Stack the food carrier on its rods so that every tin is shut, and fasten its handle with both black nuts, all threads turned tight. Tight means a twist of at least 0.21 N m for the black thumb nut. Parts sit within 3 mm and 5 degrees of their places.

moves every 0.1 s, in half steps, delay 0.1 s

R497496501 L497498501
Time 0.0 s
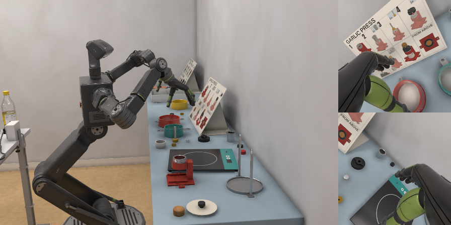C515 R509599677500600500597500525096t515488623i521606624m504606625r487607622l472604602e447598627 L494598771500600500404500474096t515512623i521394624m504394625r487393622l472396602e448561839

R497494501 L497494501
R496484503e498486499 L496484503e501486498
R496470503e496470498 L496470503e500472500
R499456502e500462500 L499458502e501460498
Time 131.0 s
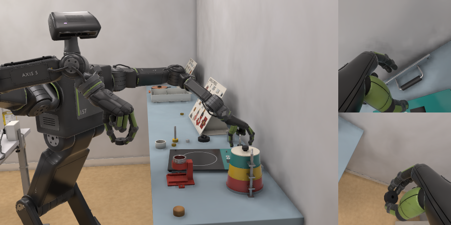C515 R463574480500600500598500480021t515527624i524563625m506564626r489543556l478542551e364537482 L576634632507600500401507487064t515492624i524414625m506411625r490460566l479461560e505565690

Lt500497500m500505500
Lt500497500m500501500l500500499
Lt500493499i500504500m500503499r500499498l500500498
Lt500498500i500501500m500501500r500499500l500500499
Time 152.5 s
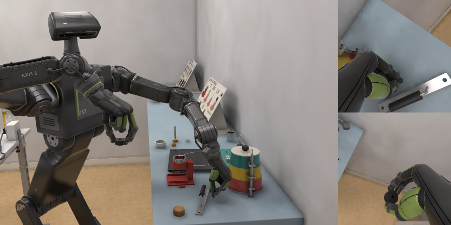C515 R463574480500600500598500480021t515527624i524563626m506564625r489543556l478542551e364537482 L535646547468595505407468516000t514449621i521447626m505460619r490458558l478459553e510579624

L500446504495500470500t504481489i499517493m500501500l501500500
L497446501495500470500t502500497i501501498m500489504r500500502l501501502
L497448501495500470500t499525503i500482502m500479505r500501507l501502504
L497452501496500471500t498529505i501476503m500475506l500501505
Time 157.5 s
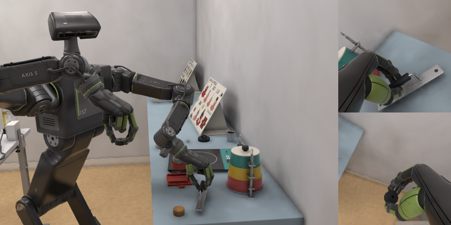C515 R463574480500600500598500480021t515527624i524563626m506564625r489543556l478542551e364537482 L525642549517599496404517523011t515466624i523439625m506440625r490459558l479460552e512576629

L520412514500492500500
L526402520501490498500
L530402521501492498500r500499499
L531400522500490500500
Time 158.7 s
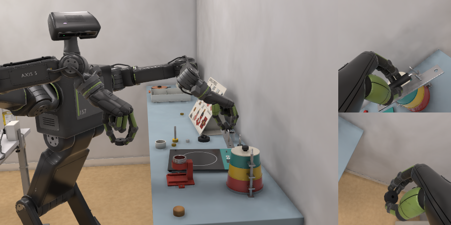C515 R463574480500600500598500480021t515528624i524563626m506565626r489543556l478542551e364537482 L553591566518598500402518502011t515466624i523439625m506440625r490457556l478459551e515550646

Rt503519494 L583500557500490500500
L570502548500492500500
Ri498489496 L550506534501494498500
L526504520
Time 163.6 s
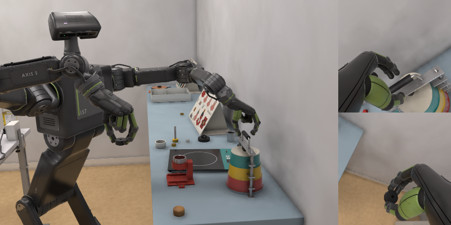C515 R463574480500600500598500480021t516527624i524563626m506564626r489543556l478542551e364537482 L569600577507600499400507496037t515479624i524427625m506427626r490459566l478461559e516555651

Rt502520494 L441416529498484499500
L435424546498478499500
L446444567497476501500
L470466592497476501500
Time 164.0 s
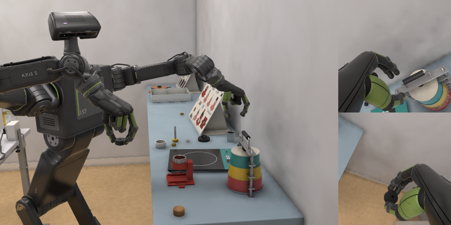C515 R463574480500600500598500480021t516527624i524563625m506564626r489543556l478542551e364537482 L556582585509600498402508482037t515479624i524427625m506426626r490460566l478461559e514546659

L491484607497476501500
L505494614498476499500
L509498616500478500500
L510498614500478500500
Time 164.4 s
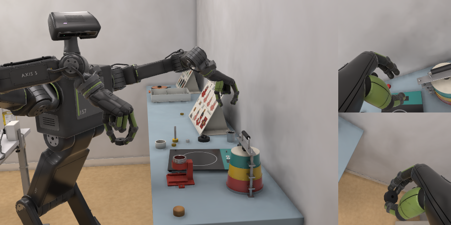C515 R463574480500600500598500480021t516527624i524563625m506564626r489543556l478542551e364537482 L554579604510599497406508467037t515479624i524427625m506426626r490460566l478461559e511547672

L509496612500478500500
L509496612498478499500
L509498612498478499500
L509500612498478499500
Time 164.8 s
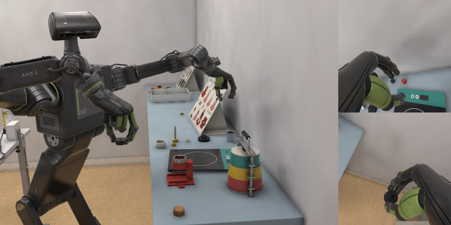C515 R463574480500600500598500480021t516527624i524563625m506564626r489543556l478542551e364537482 L557579629510599497413508452037t515479624i524427625m506426626r490460566l478461559e504550689

L511510608498478499500
L516526602500478500500
L520550590500476500500
L523572570499476497500
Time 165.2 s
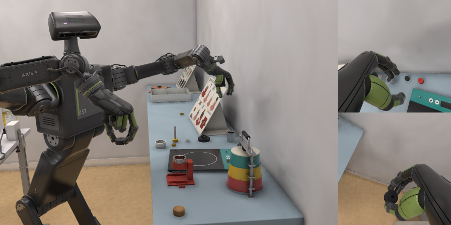C515 R463574480500600500598500480021t516527624i524563625m506564626r489543556l478542551e364537482 L561583655511599497423507436037t515479624i524427625m506426626r490460566l478461559e494556703

L527586554499478497500
L528594547499480497500
L527594545499480497500
L527594545499478497500
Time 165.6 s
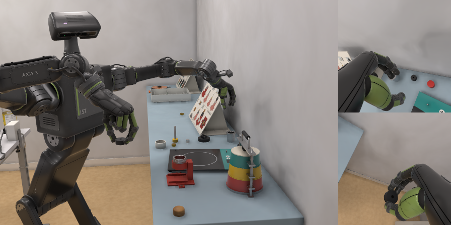C515 R463574480500600500598500480021t516527624i524563625m506564626r489543556l478542551e364537482 L567600665512599498434507425037t515479624i524427625m506426626r490460566l478461559e493559705

L527594545499478497500
L527594545499480497500
L525594544499480497500
L525592544499480497500e521514475
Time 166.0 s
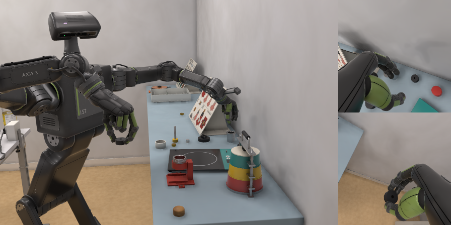C515 R463574480500600500598500480021t516527624i524563625m506564626r489543556l478542551e364537482 L574624677513599500449507414037t515479624i524427625m506426626r490460566l478461559e496564702

L523584538499482497500
L520568532499484497500
L512546521499488497500
L504518509
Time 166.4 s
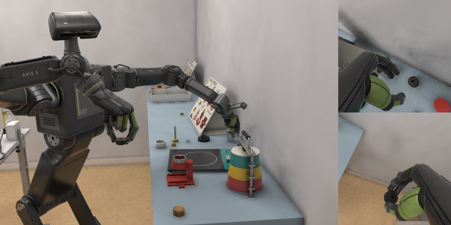C515 R463574480500600500598500480021t516527624i524563625m506564626r489543556l478542551e364537482 L580642685514599501461507408037t515479624i524427625m506426626r490460566l478461559e500568696

hold
Rt501520494i498489497
hold
hold
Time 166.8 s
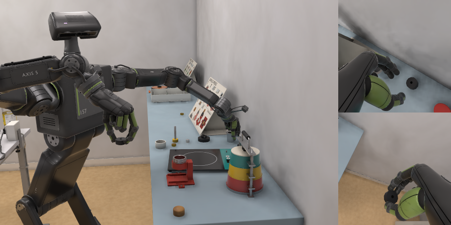C515 R463574480500600500598500480021t516527624i524563626m506564626r489543556l478542551e364537482 L580643685515599501462507408037t515479624i524427625m506426626r490460566l478461559e500568696

hold
L497496496
hold
hold
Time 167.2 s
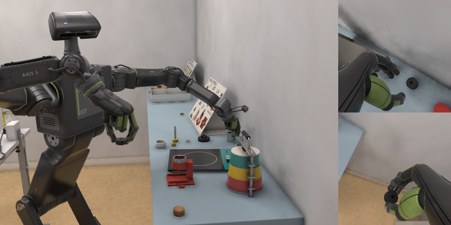C515 R463574480500600500598500480021t515527624i525563626m506564626r489543556l478542551e364537482 L580643685515599501462507408037t515479624i524427625m506426626r490460566l478461559e500568696

hold
Rt502519494i498490497m500492497 L509512500
L522528500
L523538498
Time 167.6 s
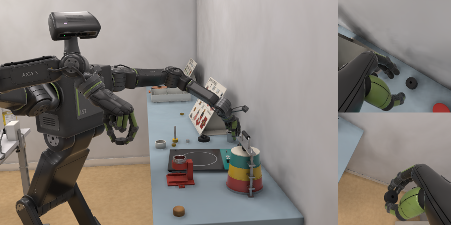C515 R463573480500600500598500480021t515527624i525563626m506564626r489543556l478542551e364537482 L581644685515599501462507408037t515479624i524427625m506426626r490460566l478461559e501569695

L519540498
L512536499
L504528500t500494500i500505500m500507500
L499516502t500488500i500511500m500513500
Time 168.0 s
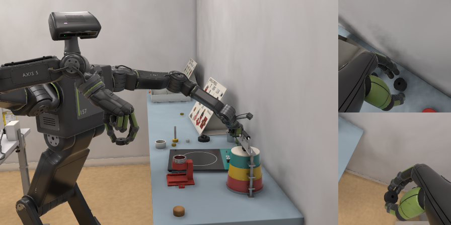C515 R463574480500600500598500480021t515527624i525563626m507565626r489543556l478542551e364537482 L586654684515599501462507408037t515479624i524427625m506427626r490460566l478461559e505574687

L497506501i500511500
Lt501491498i499504499m500504498r500500499
Lt502477492i498508497m499509495r500500497l501500498
Lt504465485i498514495m499515492
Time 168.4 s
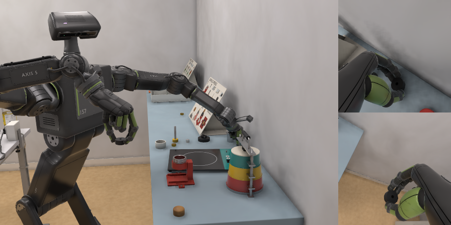C515 R463573480500600500598500480021t515527624i525563626m507565626r489543556l478542551e364537482 L586655685516599501462507408023t515473625i524434626m506435626r490460566l478461559e505575687

L499500502t504466485i498516494m499516492r500500497l501500497
Lt503467485i498518494m500517492r500500497
Lr500500497l500500498
L497496501i497517494r500500497l500500498
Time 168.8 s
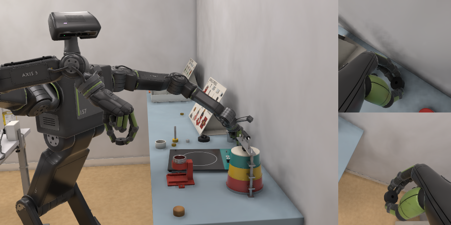C515 R463574480500600500598500480021t515527624i525563626m507565626r489543556l478542551e364537482 L586655684516599501462507408020t516470624i524434625m505435625r490460562l479461556e505575687

L497484501t503468486r500500497l500499498
L499468502t503469486i497516494m499516492l500499498
L498452499t503470487m499515493r500499498l500499498
L496440496r500499498l500499498
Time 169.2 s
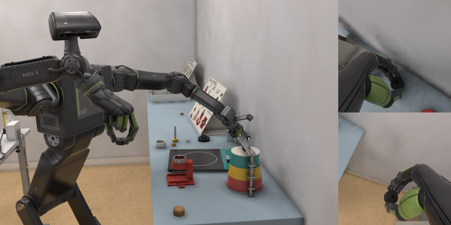C515 R463574480500600500598500480021t515527624i525563626m507565626r489543556l478542551e364537482 L586651685516599501462507408020t516470624i524434625m505435625r490460559l479460553e504572689

L484424483500502500500t502470487i498515495
L470412470500506500500r500499499l500499499
L463406462500508500500
L460406460500508500500
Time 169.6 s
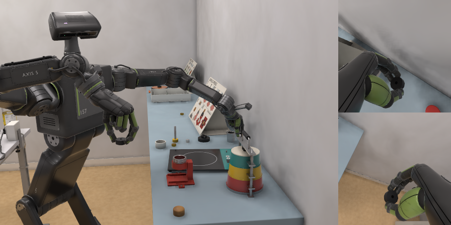C515 R463574480500600500598500480021t515527624i525563626m507565626r489543556l478542551e364537482 L583637681516599501460507409020t515470624i524434625m505435625r490459557l478459552e501567694

L461404458502508501500r499499499
L461406458502508501500
L461406458499508502500
Rt503519494 L460406460499508502500
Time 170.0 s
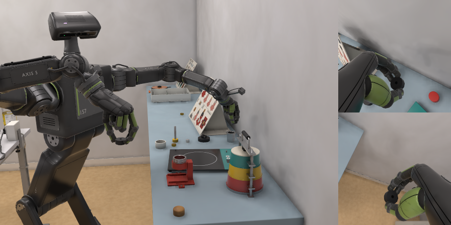C515 R463574480500600500598500480021t515527624i525563626m507565626r489543556l478542551e364537482 L574617672516599500454508411020t515470624i524434625m505435625r490458556l478458551e497562700

L460408455500508500500
L459414448500510500500e504476493
L461432431501510503500
L463450412501510503500
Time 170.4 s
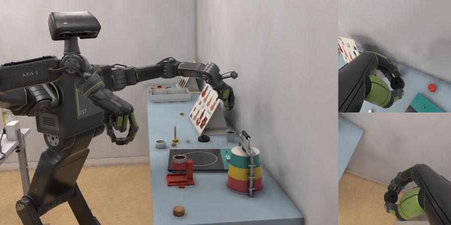C515 R463574480500600500598500480021t516528624i525563626m507564626r489543556l478542551e364537482 L565596661516599499447508415020t515470624i524434625m505435625r490458556l478458551e498556700

L469474400499508502500
L474490395499508502500
L481502394499510502500
L488508394500510500500e537476425
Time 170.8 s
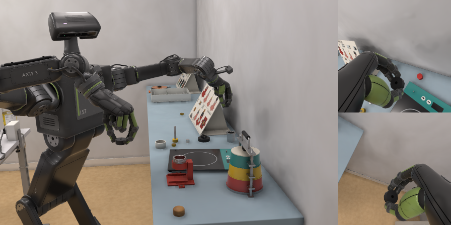C515 R463574480500600500598500480021t516528624i525563626m507564626r489543556l478542551e364537482 L559591642515599499443507418020t515470624i524434625m505435625r490458556l478458551e504554690

L503516396500510500500e533460416
L516520401500508500500e528456409
L527526406499508502500e524480411
L534528410499508502500e520498410
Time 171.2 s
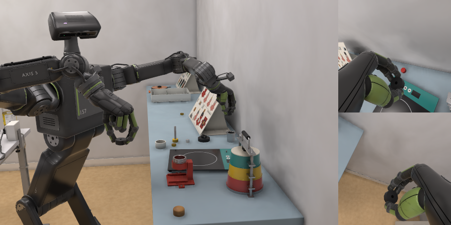C515 R463574480500600500598500480021t516528624i525563626m507564626r489543556l478542551e364537482 L560595616514599498437508423020t515470624i524434625m505435625r490458556l478458551e512547667

L533526425500508500500t501470487i497516495m501514494r500499500e515512425
L526520444e509514442
L512510470498504499500
hold
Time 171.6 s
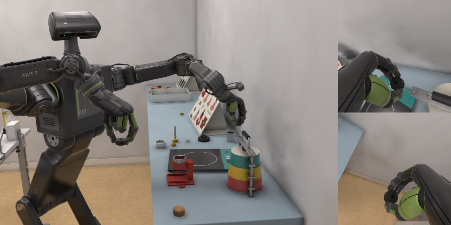C515 R463574480500600500598500480021t516528624i525563626m507564626r489543556l478542551e364537482 L567600601514599498433508426021t513470624i523434625m506434625r490457556l478458551e515549654

hold
hold
hold
hold
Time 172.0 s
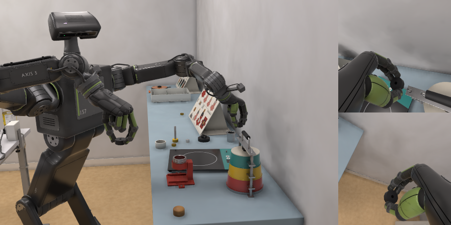C515 R463573480500600500598500480021t516528624i525563626m507564626r489543556l478542551e364537482 L567600601514599497433507426021t513470624i523434625m506434625r490457556l478458551e515549655

L501500503
L500500504t505470488
hold
hold
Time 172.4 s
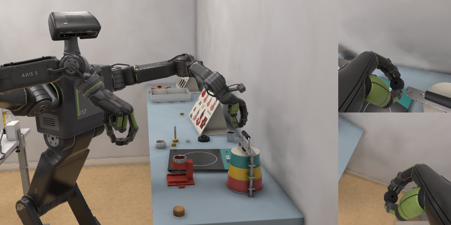C515 R463574480500600500598500480021t516528624i525563626m507564626r489543556l478542551e364537482 L567601601514599497433507427021t513470624i523434625m506434625r490457556l478458551e515549655

hold
L499510493
L499522484
L500526487
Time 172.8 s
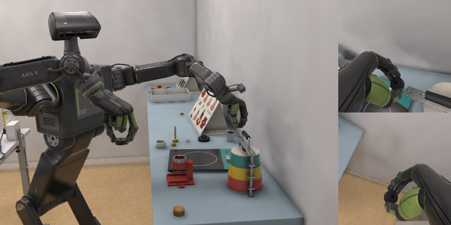C515 R463574480500600500598500480021t516528624i525563626m507564626r489543556l478542551e364537482 L567601600514599497433507426021t514470624i523434625m506434625r490457556l478458551e515549654

L499522493
L498512499
L498504504
hold
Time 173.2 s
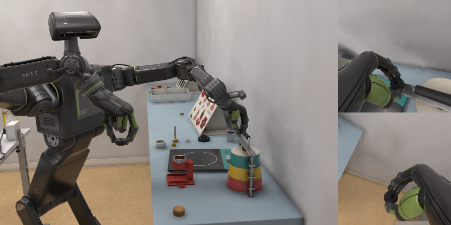C515 R463574480500600500598500480021t516528624i525563626m507564626r489543556l478542551e364537482 L567606598514599497433507426021t514470624i523434625m506434625r490457556l478458551e515552652

hold
hold
L499502502
L499506502
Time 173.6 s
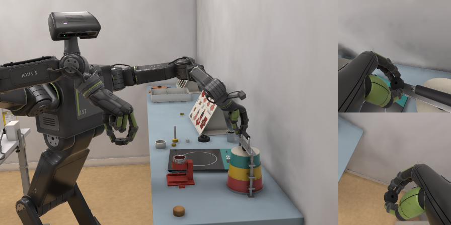C515 R463574480500600500598500480021t516528624i525563626m507564626r489543556l478542551e364537482 L567607598514599497433507426021t514470624i523434625m506434625r490457556l478458551e515552652

L498508504
L498506504t505470487
hold
hold
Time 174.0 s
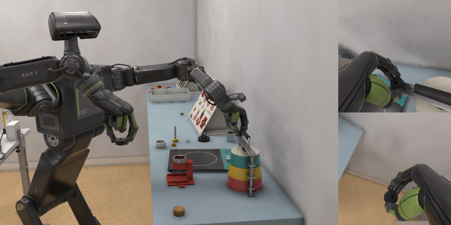C515 R463574480500600500598500480021t516528624i525563626m507564626r489543556l478542551e364537482 L567609598514599497433507426021t514470624i523434625m506434625r490457556l478458551e515552652

hold
L499500502
L499504502
L499506502
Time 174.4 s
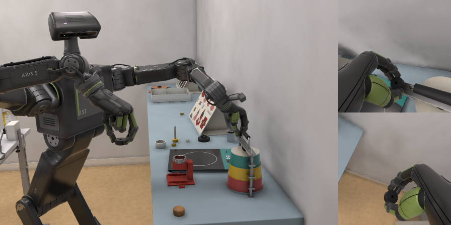C515 R463574480500600500598500480021t516528624i525563626m507564626r489543556l478542551e364537482 L567609598514599497433507426021t515470624i523434625m506434625r490457556l478458551e515553652

L498506504500506500500t504472489i498515495m499513495
L498502504500534500500t503477491i498513496m500510496
L500498504500566500500t502480493i499511496m500509497
L500496504498592499500t502482494i499510497
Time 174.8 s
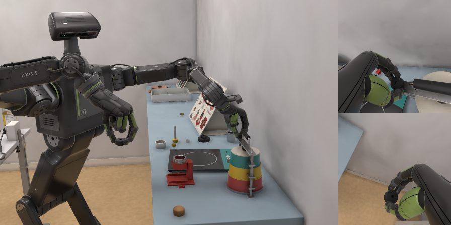C515 R463574480500600500598500480021t516528624i525563626m507564626r489543556l478542551e364537482 L567610598513599495421508439021t515470624i523434625m506434625r490457556l478458551e515553655

L501496503498608499500t502483495m500508497
L501496503500604500500t502484495i498509497
L501496503500592500500m500507497e476498566
L500498500499584502500t500490497i499506498m500504498
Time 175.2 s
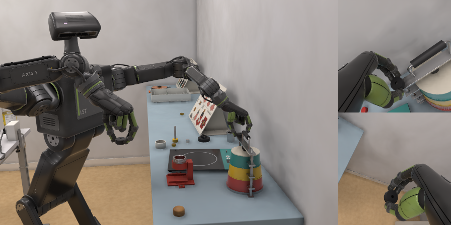C515 R463573481500600500598500480021t516528624i525563626m507564626r489543556l478542551e364537482 L568610599505599487402507518022t516471624i523434625m506434625r490457556l478458551e509553679

L500498500499574502500t500498500i500501500m500501500
L498498499500566500500t500502500i501498500m500498500
L498498499498544499500t500503500i500496500m500496500
L498498499498518499500t500504500i500496500m500495500
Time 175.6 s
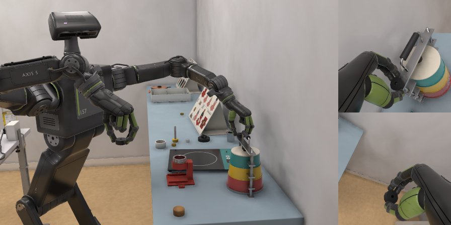C515 R463574480500600500598500480021t516528624i525563626m507564626r489543556l478542551e364537482 L568610598499599486419507559026t515473624i524432625m506432625r490457556l478458551e508554683

Li500499500m500497500
Lt500503500
Li500500501r500502504l500500503
L498498504r500501504l501502505
L496498503504490500500i500499500r500502507l501503504
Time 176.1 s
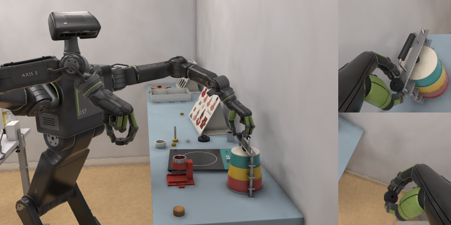C515 R463574480500600500598500480021t516528624i525563626m507564626r489543556l478542551e364537482 L568610598498599486422508562033t515477624i524430625m506429625r490458558l478458553e508555684

L496496498518466500500l501502504
L496494494527444500500r500501505
L498494495520420501500r500500502e524486434
L501496498507400499500r500500502l500500502
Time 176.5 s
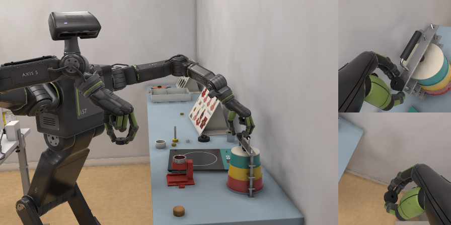C515 R463573480500600500598500480021t516528624i525563626m507564626r489543556l478542551e364537482 L567610598499600497410501543033t515478624i524429625m506429625r490460564l479461558e510551678

L501496498501388498500
L502496501501384498500
L499498502503392499500e513494393
L497500501503408499500
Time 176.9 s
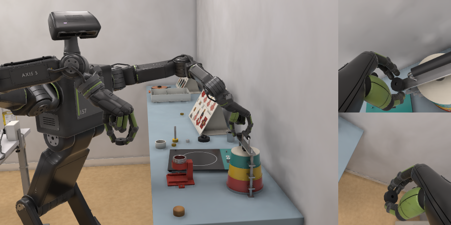C515 R463574480500600500598500480021t516528624i525563626m507564626r489543556l478542551e364537482 L568610598500600499411500455033t515478624i524429625m506429625r490460566l479461559e515550655

L497498501501440498500
L496498503500476500500
hold
L498498504
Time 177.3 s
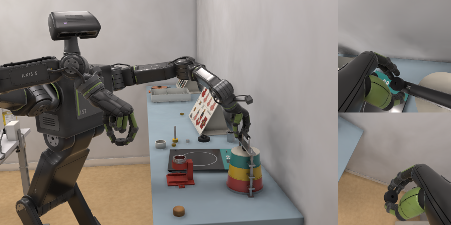C515 R463574480500600500598500480021t516528624i525563626m507564626r489543556l478542551e364537482 L568610598500600500432500427033t515478624i524429625m506429625r490460566l479461559e515550648

Lt500499500i500501500m500502500
Lt500496500i500504500m500505500
L502498501
L502498501500524500500t500497500i500504500m500505500
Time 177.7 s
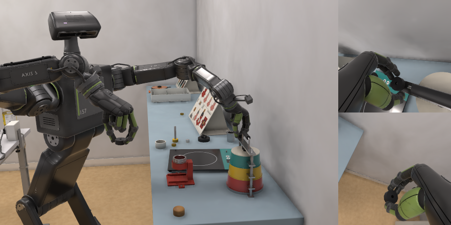C515 R463574480500600500598500480021t516528624i525563626m507564626r489543556l478542551e364537482 L568610598500600500432500427030t515476624i524431625m506431625r490460566l479461559e515551647

L499498502500558500500t500497500i500504500m500499500
L496496503500586500500
L496496504499606502500t500492498i499503499m500505498r500500499
L496498504499612502500t501478493i499509497m500514495r500500497l500500498e481502596
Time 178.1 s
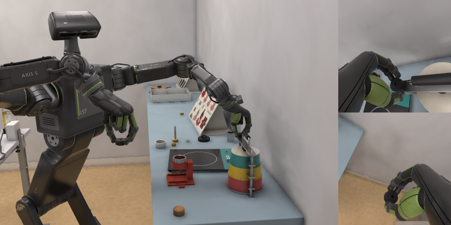C515 R463574480500600500598500480021t516528624i525563626m507564626r489543556l478542551e364537482 L568610598500600500409500458025t516473624i524435625m506431625r490460566l479461559e515549658

Rt501518495m499491497 L496498504500612500500t502470488i498515495m500517494r500500498l501500498
L496498504500604500500t500486496i499507498m500507497l500500499e481506564
L496498504499590502500t499502500i500499500m500498500r500500502l500500502
L498498504497538501500t499505500i500497500m499497500l500500502
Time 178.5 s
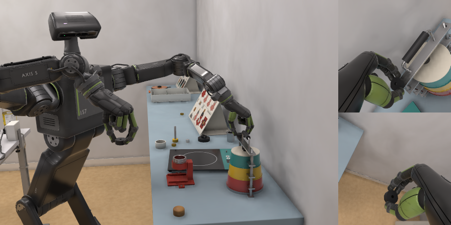C515 R463573480500600500598500480021t516527624i525563626m506564626r489543556l478542551e364537482 L567610598500600501411500546022t517471624i524434625m506433625r490460564l479461558e510551677

L499498502498472499500t499504500l500500501
L500498500500422500500
L501496498498396499500e520500438
L501498498499386497500
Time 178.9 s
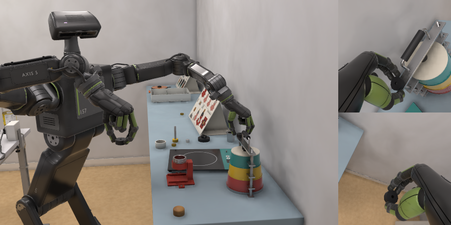C515 R463574480500600500598500480021t516527624i525563626m506564626r489543556l478542551e364537482 L568610598499600500402499520029t516475624i524432625m505430625r490460566l478461560e512550671

L503500499501384498500t499501501m501501500
L502498501501392498500t499497501i500504500m501505500
L497498501500406500500
L496498503502458501500t500495500m500505500
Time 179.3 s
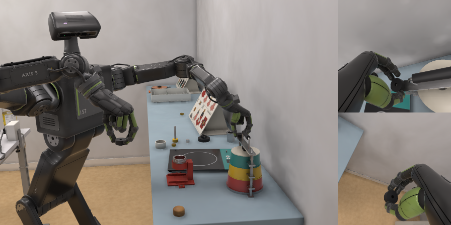C515 R463574480500600500598500480021t516527624i525563626m506564626r489543556l478542551e364537482 L568610598501600499414500449028t515475624i524433625m506432625r490460566l478461559e515551655

L496498503502526501500t501493499m500503499
L496498503499576502500t502482495i499507498m499510496r500500497l501500498
L496498504499604502500t503473490i498512496m499514494
L496500504500612500500t501480493i498509497m500511495r500500497l501499497
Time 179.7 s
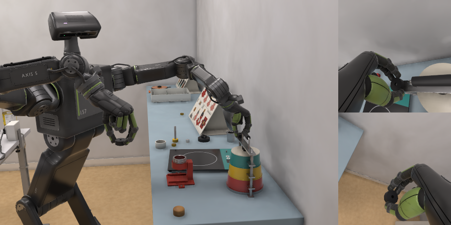C515 R463574480500600500598500480021t516527624i525563626m506564626r489543556l478542551e364537482 L568610598500600500410500456023t516472625i524435625m506433626r490460565l478461559e515551658

L496500503500612500500t500479493i498511497m500513495r500500497e479502583
L498498504502606501500t500489497i499506499m500507498r500500499l500500499
L497498505499592502500t499500500i501500500m499500500r500500501l500501501
L498500504497546501500t500502500i500498500m500498500r500500502
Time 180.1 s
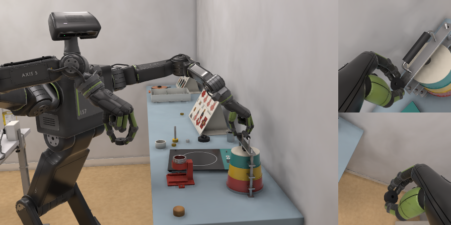C515 R463574480500600500598500480021t516527624i525563626m506564626r489543556l478542551e364537482 L568610598500600501410500544022t517471624i524435625m506433625r490460562l479460556e510552678

L499500502498480499500t500503500i500497500m500497500e503490490
L500498500500428500500l500500501e512496466
L501496498500398500500
L501498498498386499500
